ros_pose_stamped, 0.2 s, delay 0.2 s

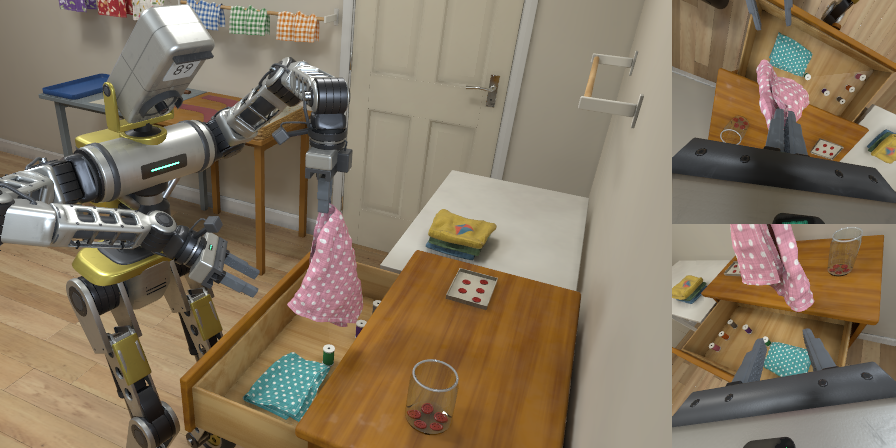R 428 -38 1011, 59 59 -55, 70 -72 -2, 52. L 522 65 1178, 0 0 -100, -42 91 0, 3. Base. Camera 1135 -681 1644, -55 70 -46, 77 64 5
right_pose: {position: {x: 0.4284, y: -0.0381, z: 1.0114}, orientation: {x: -0.818, y: -0.326, z: -0.435, w: 0.188}}
right_gripper: {position: 0.0520}
left_pose: {position: {x: 0.5224, y: 0.0650, z: 1.1782}, orientation: {x: -0.216, y: 0.976, z: 0.000, w: 0.001}}
left_gripper: {position: 0.0033}
base: {forward: 0.0000, left: 0.0000, turn_left: 0.000}

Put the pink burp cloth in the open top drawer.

right_pose: {position: {x: 0.4472, y: -0.0425, z: 1.0220}, orientation: {x: -0.737, y: -0.380, z: -0.484, w: 0.279}}
right_gripper: {position: 0.0470}
left_pose: {position: {x: 0.5224, y: 0.0649, z: 1.1784}, orientation: {x: -0.217, y: 0.976, z: 0.000, w: 0.002}}
left_gripper: {position: 0.0010}
base: {forward: -0.0001, left: 0.0000, turn_left: 0.000}
